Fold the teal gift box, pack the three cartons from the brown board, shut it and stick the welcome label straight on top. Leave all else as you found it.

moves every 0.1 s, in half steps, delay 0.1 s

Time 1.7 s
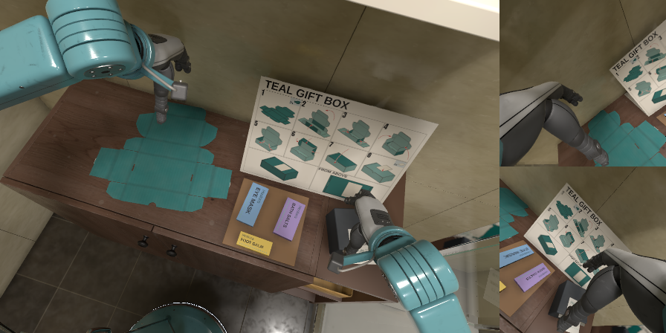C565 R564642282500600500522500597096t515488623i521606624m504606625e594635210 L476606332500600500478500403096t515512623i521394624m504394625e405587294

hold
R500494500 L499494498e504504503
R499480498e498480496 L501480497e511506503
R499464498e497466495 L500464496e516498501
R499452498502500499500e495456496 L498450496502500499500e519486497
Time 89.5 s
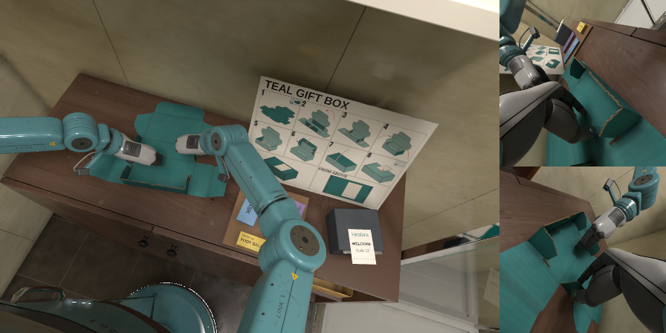C565 R477689347504594534401500514004t515533624i515561626m506543574e531631268 L445696340503596527401499512013t515473624i515434625m507457574e360623306

Rt500504500i501494500
Rt500505500i501494500 Li499489502
Rt500505500
Rt499505500i500496499
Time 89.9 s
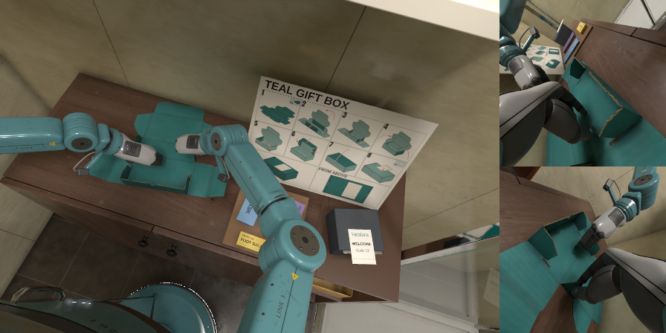C565 R477689347504594534401500514000t516538625i517554626m506543574e531631268 L445696340503596527401499513013t515473624i515434625m507457574e360623306

Rt500504498i501494498
Rt501512495i502487495m500500497
Rt502519492i503481492
Rt502522491i503482492m500500497
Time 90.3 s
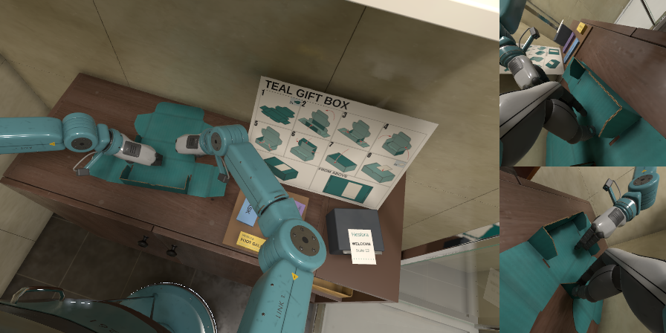C565 R477689347504594534401500514000t515538625i517550625m506543574e531631268 L445696340503596527401499513013t515473624i515434626m507457574e360623306

Rm500500497 Li500489501
Rm500500497
Rt502520492m500500497
R502500499
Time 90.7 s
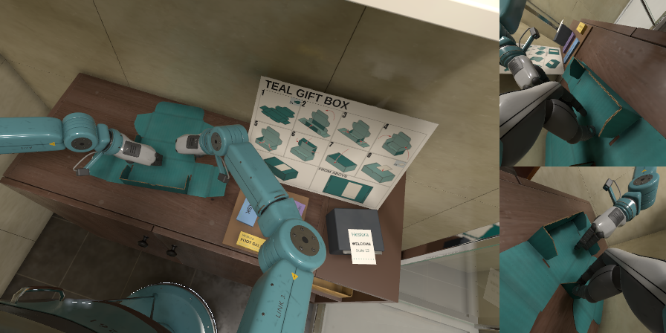C565 R477689347504594534401500514000t515540624i517551625m506544569e531631268 L445696340503596527401499513013t515473624i515433625m507457574e360623306

R499496491m500500497
R497496482
R496498478m500500497 Li500490502
R497502475
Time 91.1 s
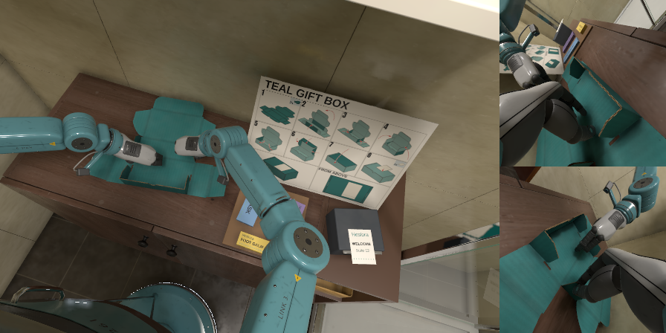C565 R477689345504594534401500514000t515540624i517551626m506544566e533631267 L445696340502596527401499512013t515473624i515433625m507457574e360623306

R494506472t503519492m500501498
R495512469499500498500
R495518469
R496524474 Lt501500501
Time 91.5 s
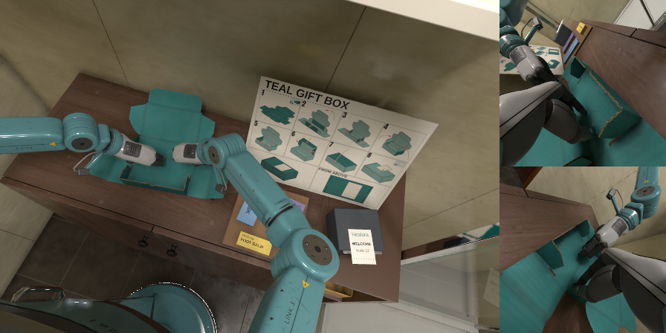C565 R476689339505594535401500514000t515540624i517551626m506544564e537632264 L445696340503596527401499513013t515473624i515433625m507457574e360623306

R496526478 Li500491503
R499532481
R499542486e498510494 Li500491502
R500538493
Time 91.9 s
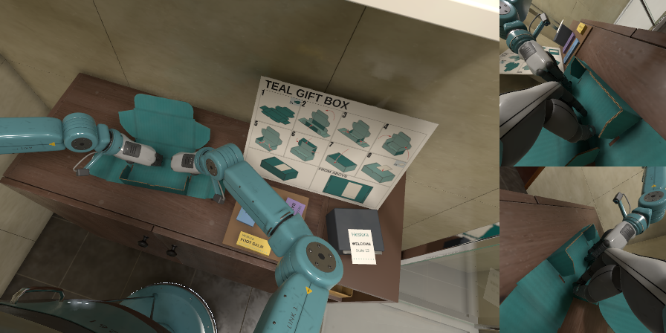C565 R475693335505594535401500514000t515541624i517552626m506545564e539634261 L445696340503596527401499513012t515473625i515434626m507457574e360623306

R503522500 Lt500500499
R502512503
hold
hold
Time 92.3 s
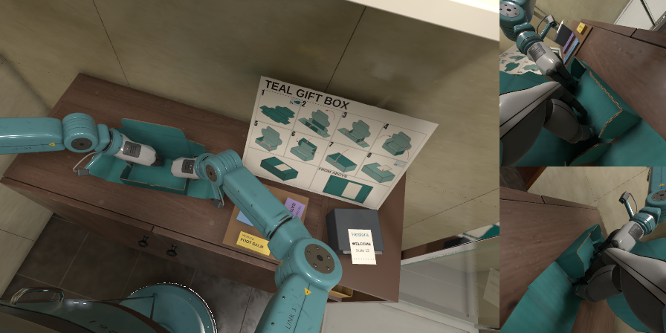C565 R475696333505594535401500514000t516541624i517551626m506545564e539635261 L445696340503596527401499513012t515473624i515434626m507457574e360623306

L495496496
L494464492i500490501
L500428493i500497499e480460507
L494412492500500500500i500506498e475452506
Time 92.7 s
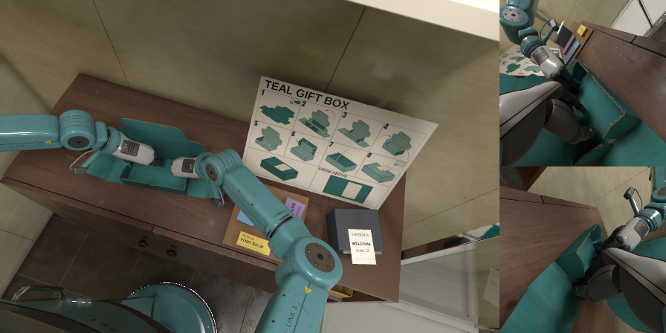C565 R475696334505594534401500514000t516540624i517551626m506545564e539635261 L444691338501596526401498513017t515473624i515425627m507457574e358621306

L481428494496498495500i500508498
L464454499491496487500
L440480502486494478500
L422498505483490473500i500502500
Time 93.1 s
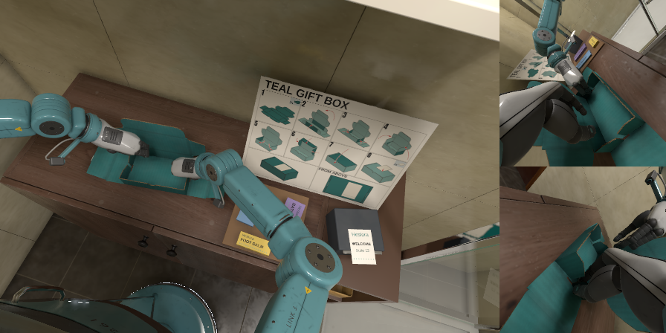C565 R475696334505594535401500514000t516540624i517551626m506545564e539635261 L439677337507597523401505511013t515473624i515432625m507457574e350614305

L413506506482490471500
L411506507482490468500
L411506507482488468500
L413510506482488468500
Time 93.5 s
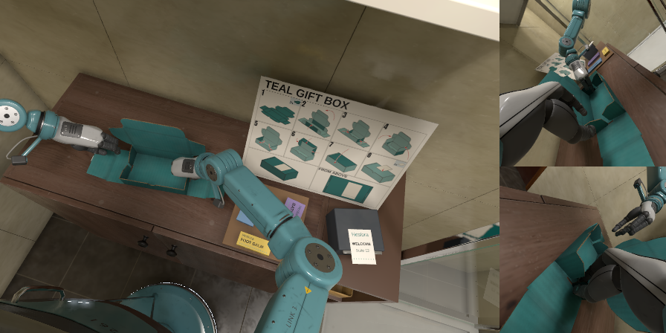C565 R475696334505594535401500514000t516540624i517551626m506545564e539635261 L421678338527595512404528501013t515473624i515434625m507457574e335616293

L422520505485490469500
L432534502489492471500
L452552498494496477500
L469564495498500484500
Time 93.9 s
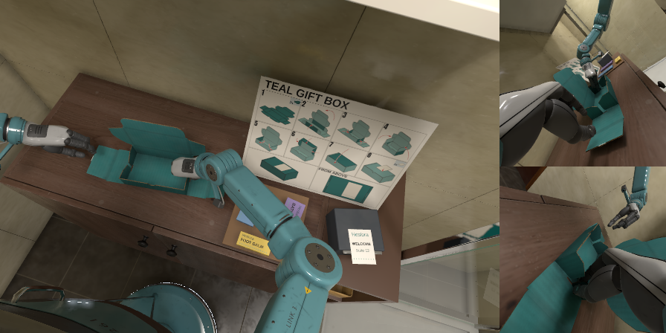C565 R475696334505594535401500514000t516540624i517551626m506545564e539635261 L405683338547588506412547491012t515473624i515434625m507457574e328620283

L488560494500500490500
L499550496
L502530499
L503510500500500500500
